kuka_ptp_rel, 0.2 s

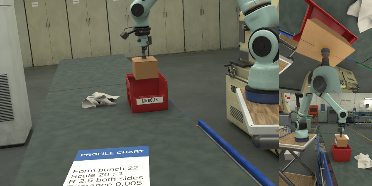R joints 38 24 33 114 -17 47 -59, 730 -227 196, 0 0 -100, 89 -46 0, 0. Camera 475 1224 406, 19 -95 -23, -98 -17 -7

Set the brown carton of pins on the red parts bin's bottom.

PTP_REL {A1 -1.50, A2 2.62, A3 -1.77, A4 1.70, A5 -2.27, A6 -4.06, A7 1.90}
